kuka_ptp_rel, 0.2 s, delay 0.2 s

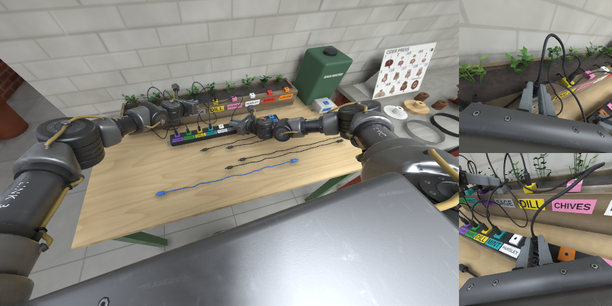R joints 63 45 -105 91 13 -20 -102, 664 -217 57, 80 44 -42, 48 -88 0, 12. L joints 78 4 -109 54 -4 -15 -80, 786 -49 134, 74 -52 -42, -57 -82 0, 12. Torso joints 747. Base. Camera 106 -20 632, 54 -17 -82, -31 -95 0

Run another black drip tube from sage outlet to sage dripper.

R: PTP_REL {A1 -0.37, A2 1.51, A3 0.63, A4 3.48, A5 3.01, A6 -1.62, A7 -2.02}
R: GRIP(0.0)
L: PTP_REL {A1 1.41, A2 2.66, A3 0.41, A4 6.62, A5 1.37, A6 -4.16, A7 -0.34}
L: GRIP(0.5)
